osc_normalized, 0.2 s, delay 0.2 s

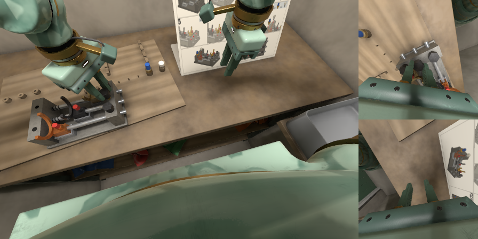R 415 -223 967, 0 1 -100, 99 -11 0, 30. L 430 135 952, 1 1 -100, -81 59 0, 23. Base. Camera 165 -15 1252, 39 -10 -91, -25 -97 0

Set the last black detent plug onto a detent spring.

[0.000, 0.000, 0.000, 0.000, 0.000, 0.000, 0.45, -0.001, 0.003, -0.021, 0.000, 0.000, 0.000, 0.97, 0.000, 0.000, 0.000]
